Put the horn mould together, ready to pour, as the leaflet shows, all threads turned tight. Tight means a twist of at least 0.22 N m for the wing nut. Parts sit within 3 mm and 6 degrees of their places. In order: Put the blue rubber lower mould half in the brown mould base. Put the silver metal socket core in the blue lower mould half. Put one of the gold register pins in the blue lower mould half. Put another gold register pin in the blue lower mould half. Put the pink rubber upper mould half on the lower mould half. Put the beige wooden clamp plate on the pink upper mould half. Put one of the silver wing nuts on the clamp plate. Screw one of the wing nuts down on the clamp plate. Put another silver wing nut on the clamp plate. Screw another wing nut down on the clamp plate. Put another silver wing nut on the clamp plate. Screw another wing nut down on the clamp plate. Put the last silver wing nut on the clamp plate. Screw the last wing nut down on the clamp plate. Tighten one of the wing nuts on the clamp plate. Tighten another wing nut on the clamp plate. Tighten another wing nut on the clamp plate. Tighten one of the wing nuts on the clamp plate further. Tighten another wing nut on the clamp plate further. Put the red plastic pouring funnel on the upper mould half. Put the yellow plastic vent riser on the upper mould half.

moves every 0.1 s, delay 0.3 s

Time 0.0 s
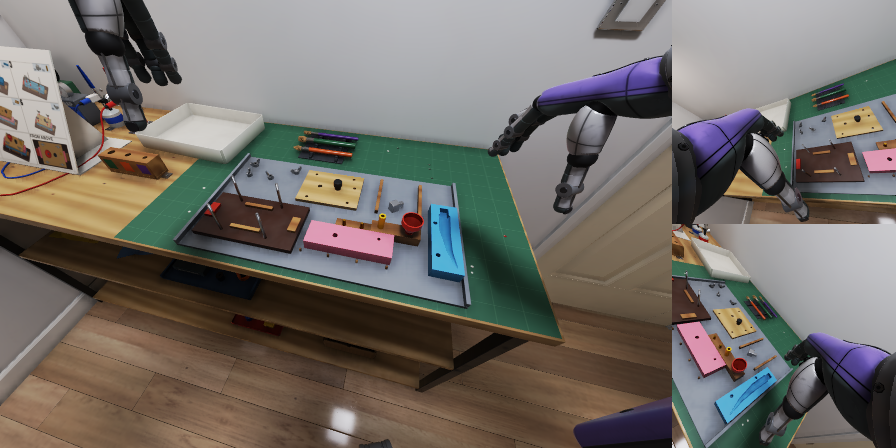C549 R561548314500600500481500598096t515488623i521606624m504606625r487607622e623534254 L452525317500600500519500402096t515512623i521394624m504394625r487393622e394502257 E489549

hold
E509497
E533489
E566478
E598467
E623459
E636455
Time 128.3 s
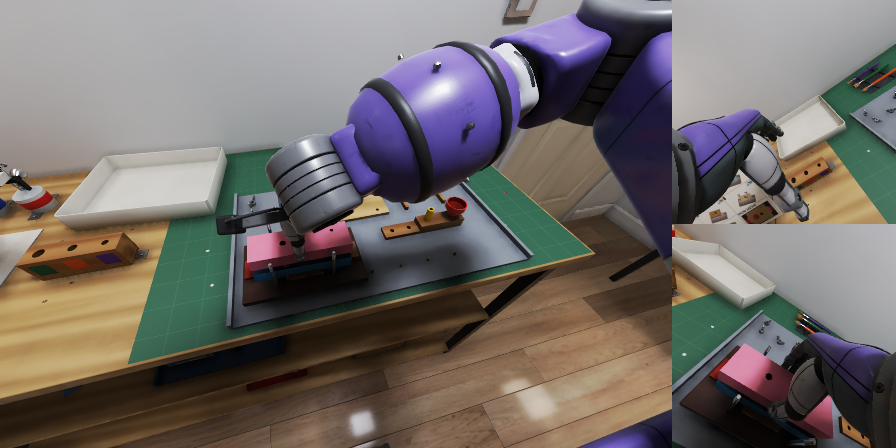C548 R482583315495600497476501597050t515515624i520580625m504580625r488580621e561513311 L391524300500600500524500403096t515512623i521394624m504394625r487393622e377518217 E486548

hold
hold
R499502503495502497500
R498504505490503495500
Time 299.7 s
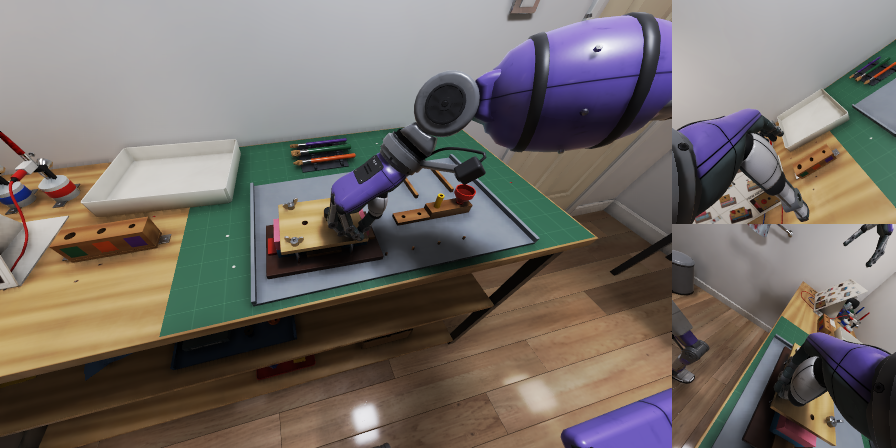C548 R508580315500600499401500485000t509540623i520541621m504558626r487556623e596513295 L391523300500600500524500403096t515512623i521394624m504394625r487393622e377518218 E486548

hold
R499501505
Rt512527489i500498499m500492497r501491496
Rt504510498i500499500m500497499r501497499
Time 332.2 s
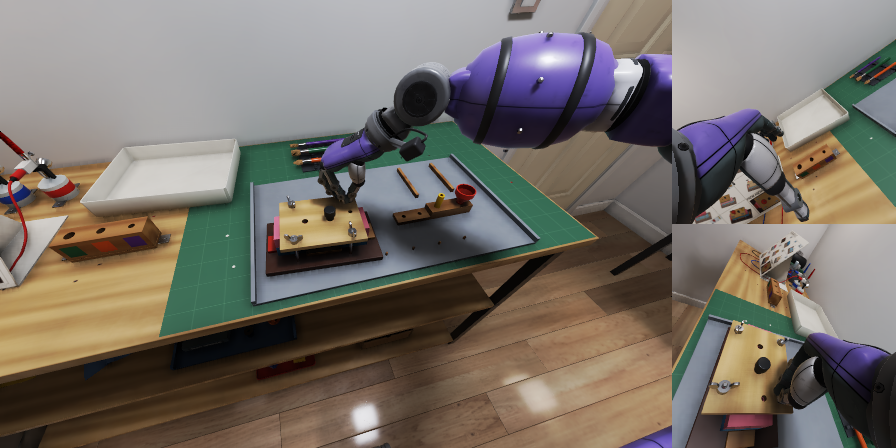C548 R502579338499600499403499526000t508533625i520536620m504559625r487563625e591522300 L391523300500600500524500403096t515512623i521394624m504394625r487393622e377518218 E486548

Rt506496500i503534503m500506500r501502498
Rt505499500i503534504m500501500r500499498
Ri499514502m500497500
Ri498499502
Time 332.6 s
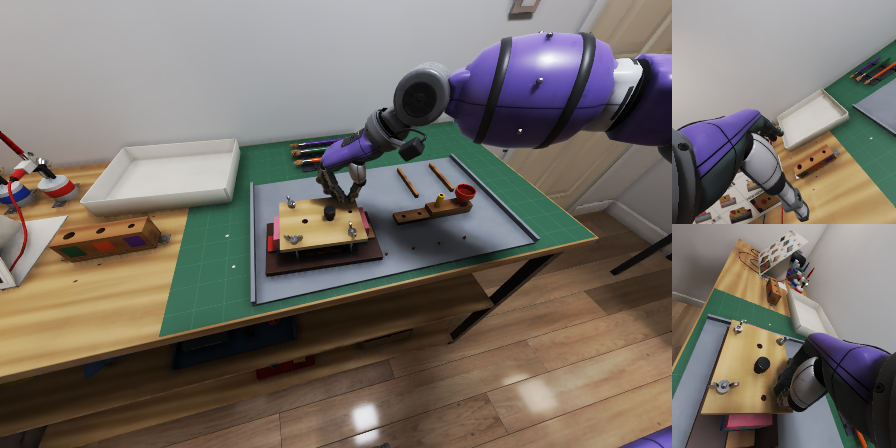C548 R502580338500600499403500526008t510530625i520539619m504566625r487567624e591522300 L391523300500600500524500403096t515512623i521394624m504394625r487393622e377518218 E486548

Ri498494502m500498500r500499500
hold
hold
hold
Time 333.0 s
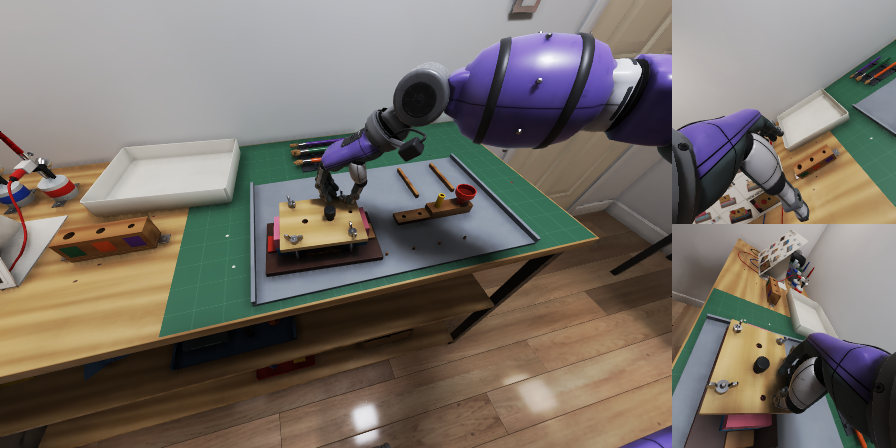C548 R502580339499600500404500526025t514529624i522571624m504566625r488566622e591522300 L391523300500600500524500403096t515512623i521394624m504394625r487393622e377518218 E486548

R500499500
R500493500500500499500
R500486500
R500483500
R500484500e501492498
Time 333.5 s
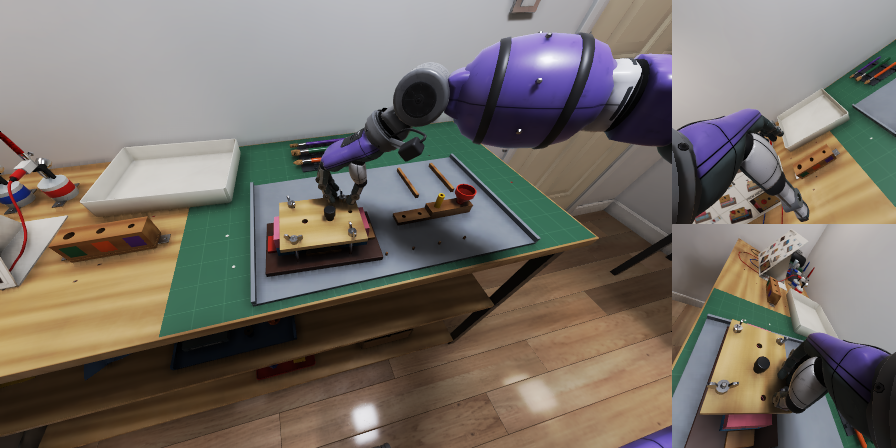C548 R502580339499600500403500526021t514529624i521565625m504565625r488565622e591522300 L391523300500600500524500403096t515512623i521394624m504394625r487393622e377518218 E486548

R500490500e500493499
hold
hold
hold
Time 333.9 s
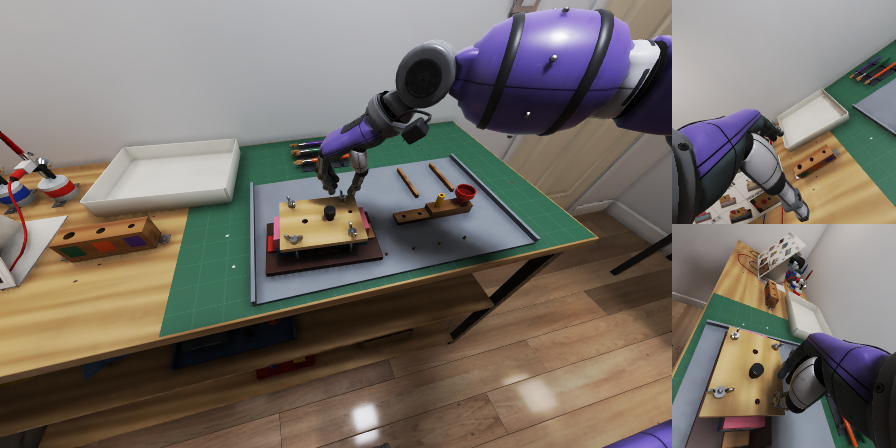C548 R502574339500600500403500526021t514529624i521565625m504565625r488565622e591520300 L391523300500600500524500403096t515512623i521394624m504394625r487393622e377518218 E486548

hold
Rt500496501i501506502m500502501r500499499
Rt500483502i501519503m500512502r501488493
Rt500469501i502530501m501527502r502477476
Rt501465498i502530498m502534500r502475455
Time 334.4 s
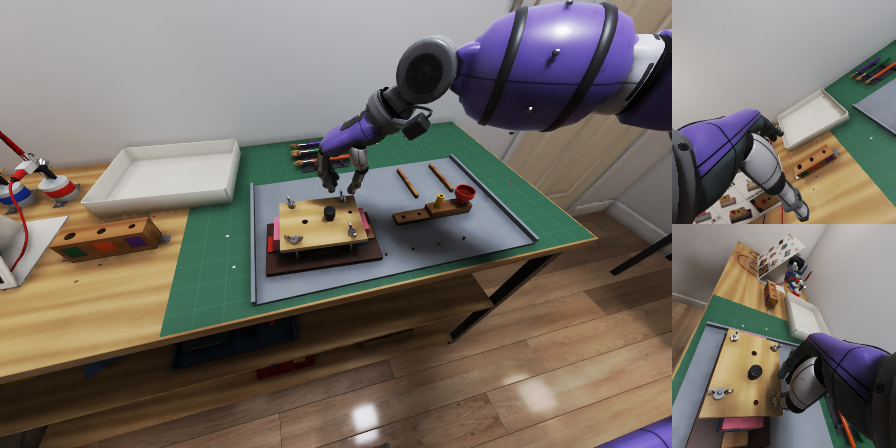C548 R502573339500600500403500526022t514529625i521565625m504565625r488565622e591519300 L391524300500600500524500403096t515512623i521394624m504394625r487393622e377518218 E486548

Rt501474496i502523496m502529498r502488455
hold
Rr500502489
Rr500500496
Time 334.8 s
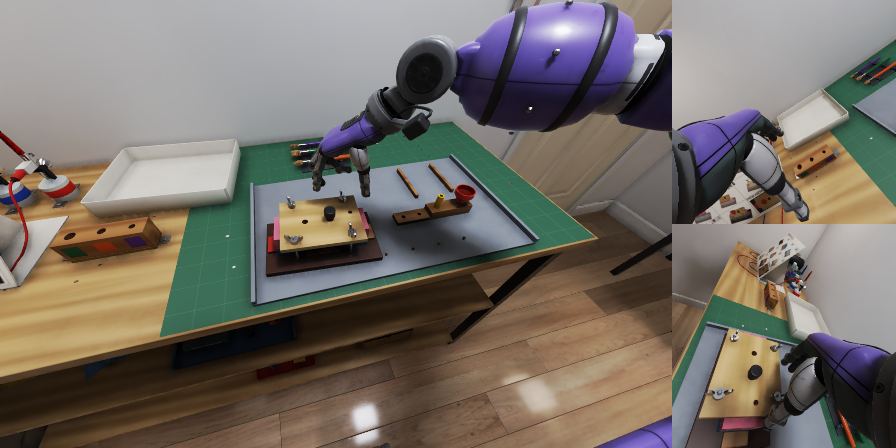C548 R502573339500600500403500526086t515496625i523598627m505595627r490539586e591519300 L391524300500600500524500403096t515512623i521394624m504394625r487393622e377518218 E486548

R501499500t500507502i500497501m501498500r500500498
R508496502t500513502i500491501m501492500
R517493504t500516501i500489501m500488500
R531497507i500488500m500489500
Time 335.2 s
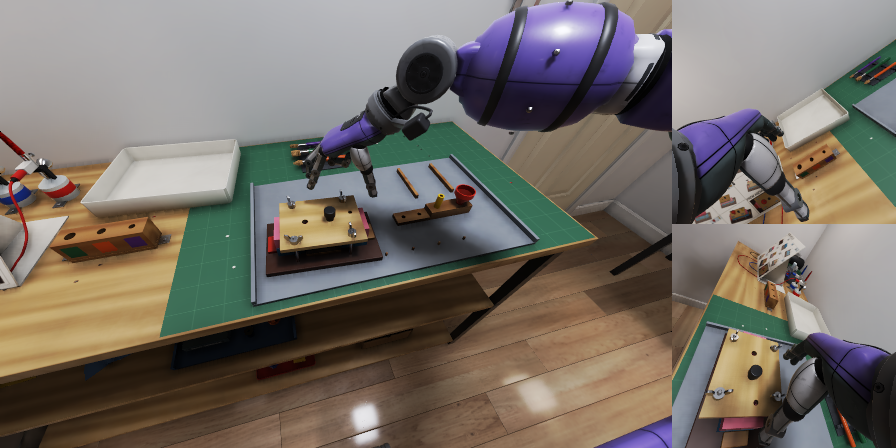C548 R502573339500600500403500526096t515488623i524606624m506606625r490540567e591519300 L391524300500600500524500403096t515512623i521394624m504394625r487393622e377518218 E486548

R542503509500501501500t500509500i500489500m500488500
R548506510t500505500i500489500m500488500
R548505510i500501500m500493500e523506480
R548505510500500500500t500511499i500498500m500499499r500500499e520504480
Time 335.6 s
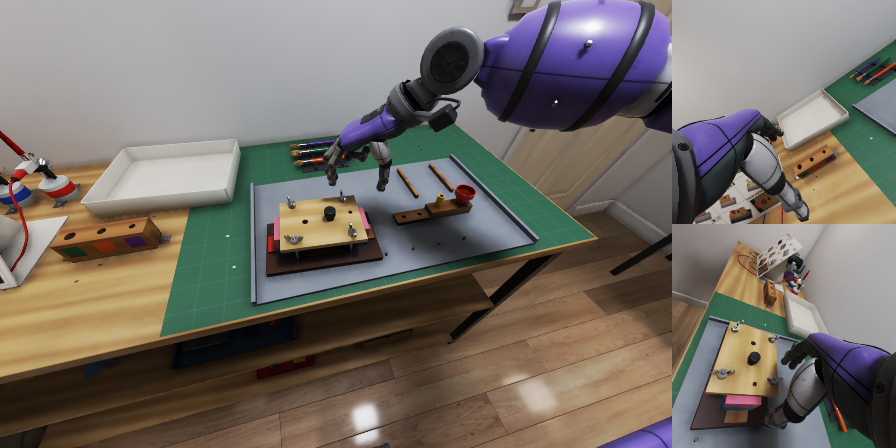C548 R512571341500600500404500526074t515504625i524592626m506594625r490540566e596520297 L391524300500600500524500403096t515512623i521394624m504394625r487393622e377518218 E486548

R548506510t500501500i500498500m500498500r499500500e517507481
R549506511500500501500t500502500i500496500m500496500r500500501e515507483
R548506511i500496500r500500501e512505485
R547506510500501500500t500509499r500500499e510504487
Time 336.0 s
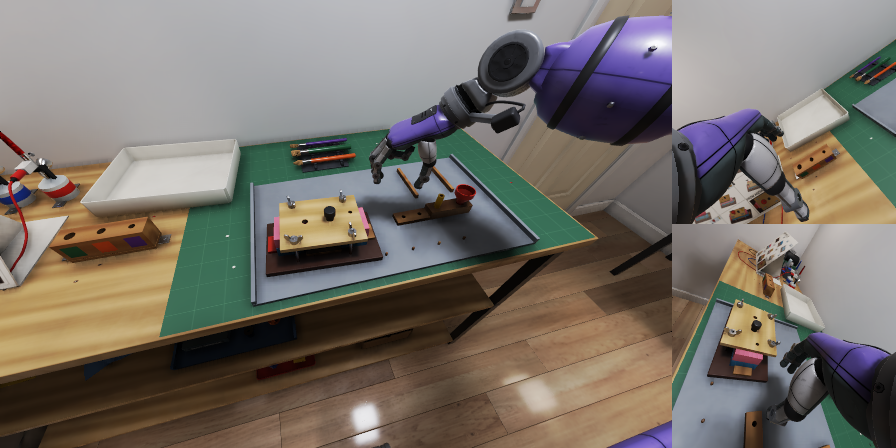C548 R533573345499600500404499527059t515513624i524587626m506585625r490540566e606524288 L391524300500600500524500403096t515512623i521394624m504394625r487393622e377518218 E486548

R548505510t501522497i499491499m500492498r500500497e508504488
R547505510t500502500i500498500m500498500r500500499e506502491
R546506510500500500500t500492501i500501500m500502501r500500501
R534508508t499487501m500504501
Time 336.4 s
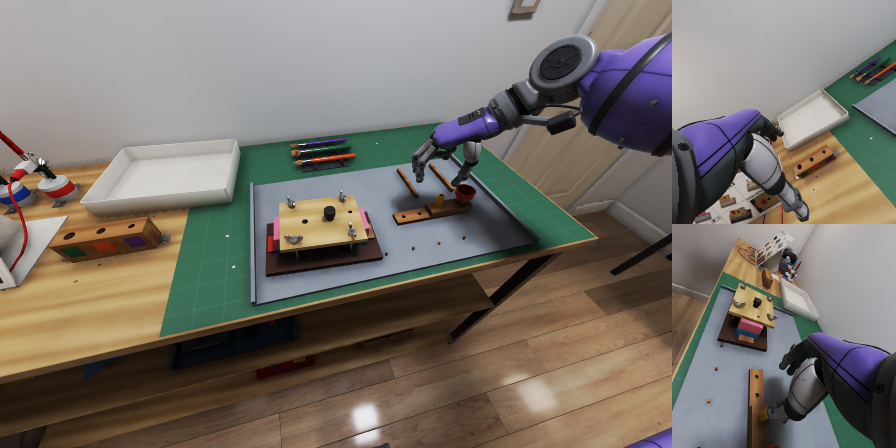C548 R554576350497600500404497528050t515516624i524582626m506581625r490540566e611526281 L391523300500600500524500403096t515512623i521394624m504394625r487393622e377518218 E486548

R523510505500501500500
R510506502m500501500
Rt500499500
R500500500
